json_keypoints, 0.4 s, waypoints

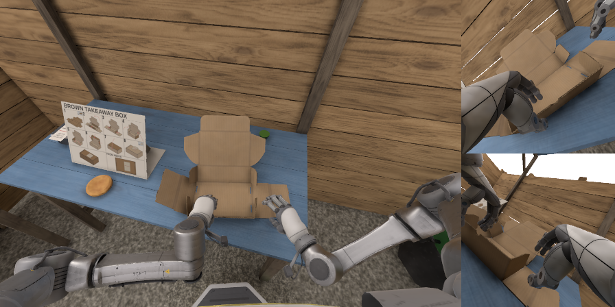R 408 -159 100, 62 31 -73, 69 23 68, 53, tips 13 16 134, 25 86 135, 6 86 135, -11 86 131. L 417 54 80, 16 -2 -99, -98 15 -16, 44, tips 14 -20 134, 25 -79 136, 7 -81 135, -11 -80 132. Base. Camera 131 -5 765, 65 -3 -76, -5 -100 0
{"right": {"points": [334.2, -195.3, 187.5, 382.8, -167.2, 75.3, 433.6, -150.2, 125.6], "thumb": [12.9, 16.2, 133.9], "index": [24.9, 86.1, 135.1], "middle": [6.5, 85.5, 135.3], "ring": [-11.5, 85.9, 131.3]}, "left": {"points": [397.6, 57.2, 198.0, 385.5, 59.1, 74.5, 447.5, 49.8, 84.6], "thumb": [13.5, -20.0, 134.2], "index": [25.1, -78.9, 135.6], "middle": [6.5, -80.6, 135.3], "ring": [-11.3, -79.6, 131.6]}, "base": [0.0, 0.0, 0.000]}

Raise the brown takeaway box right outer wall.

{"right": {"points": [326.3, -196.8, 165.9, 378.0, -168.4, 55.1, 427.0, -150.3, 107.1], "thumb": [13.2, 15.9, 133.9], "index": [25.0, 85.9, 135.0], "middle": [6.5, 85.7, 135.4], "ring": [-11.5, 86.0, 131.3]}, "left": {"points": [397.1, 57.1, 177.7, 386.5, 58.9, 54.5, 445.0, 50.0, 63.9], "thumb": [13.6, -23.1, 134.2], "index": [24.4, -79.0, 135.1], "middle": [6.1, -78.6, 135.3], "ring": [-11.3, -79.9, 131.5]}, "base": [-0.1, 0.0, 0.000]}
